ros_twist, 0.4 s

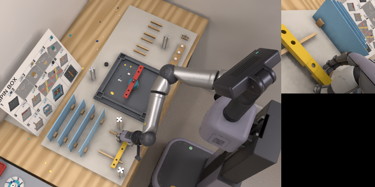R 402 166 34, 0 0 -100, 100 -1 0, 36, tips 12 15 105, 20 64 106, 6 64 105, -8 34 56. Base. Camera 227 587 1608, 13 -40 -91, -90 -43 6

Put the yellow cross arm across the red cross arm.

twist: {linear: {x: 0.000, y: 0.000, z: 0.000}, angular: {x: 0.00, y: 0.00, z: 0.00}}
gripper: {position: 0.020}
thumb: {thumb_x: 0.000, thumb_y: 0.023, thumb_z: 0.000}
index: {index_x: 0.000, index_y: -0.029, index_z: -0.001}
middle: {middle_x: 0.000, middle_y: -0.021, middle_z: 0.000}
ring: {ring_x: 0.000, ring_y: 0.000, ring_z: 0.000}
cmd_vel: {linear: {x: 0.000, y: 0.000}, angular: {z: 0.000}}
